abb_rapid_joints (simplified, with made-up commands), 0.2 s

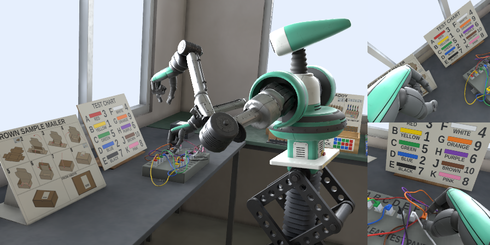R joints 78 38 -93 88 57 -32 68, 587 -28 72, -4 48 -87, 99 11 1, 1, tips 15 36 125, 16 59 126, 7 45 64, -10 42 57, -22 41 52. L joints 33 69 11 126 76 -98 37, 420 322 361, 4 -13 -99, -100 -4 -3, 9, tips 15 -30 124, 16 -64 125, 6 -43 74, -10 -40 66, -22 -39 60. Torso joints 261. Base. Camera -468 1707 635, 49 -85 -21, -86 -51 6
T_ROB_R: MoveAbsJ [78.1,38.0,-93.0,88.0,57.1,-31.6,67.9], v10, fine, tool0;
T_ROB_R: g_MoveTo 0.7;
T_ROB_R: Set_thumb [14.9,36.1,125.0];
T_ROB_R: Set_index [15.8,58.8,126.2];
T_ROB_R: Set_middle [6.6,44.8,64.1];
T_ROB_R: Set_ring [-9.9,42.3,57.2];
T_ROB_R: Set_little [-21.8,41.3,51.8];
T_ROB_L: MoveAbsJ [33.3,68.8,10.8,126.1,75.7,-98.3,37.1], v10, fine, tool0;
T_ROB_L: g_MoveTo 8.9;
T_ROB_L: Set_thumb [15.1,-29.7,124.4];
T_ROB_L: Set_index [15.5,-63.9,125.4];
T_ROB_L: Set_middle [6.0,-43.3,74.5];
T_ROB_L: Set_ring [-9.9,-40.0,66.2];
T_ROB_L: Set_little [-21.6,-38.8,59.8];
Set_torso [260.8];
Set_base [0.0,0.0,0.0];

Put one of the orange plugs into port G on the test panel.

T_ROB_R: MoveAbsJ [77.7,38.1,-93.2,87.6,57.0,-31.3,67.7], v30, fine, tool0;
T_ROB_R: g_MoveTo 0.0;
T_ROB_R: Set_thumb [16.4,52.6,119.0];
T_ROB_R: Set_index [18.4,42.3,120.2];
T_ROB_R: Set_middle [6.5,44.8,62.8];
T_ROB_R: Set_ring [-9.9,43.3,55.9];
T_ROB_R: Set_little [-21.9,41.3,51.4];
T_ROB_L: MoveAbsJ [33.6,68.9,10.5,126.0,75.7,-98.2,37.1], v10, fine, tool0;
T_ROB_L: g_MoveTo 9.4;
T_ROB_L: Set_thumb [15.0,-29.8,124.4];
T_ROB_L: Set_index [14.9,-65.0,125.4];
T_ROB_L: Set_middle [5.9,-43.7,74.6];
T_ROB_L: Set_ring [-10.0,-40.1,66.1];
T_ROB_L: Set_little [-21.2,-38.7,60.1];
Set_base [-0.1,-0.3,0.0];
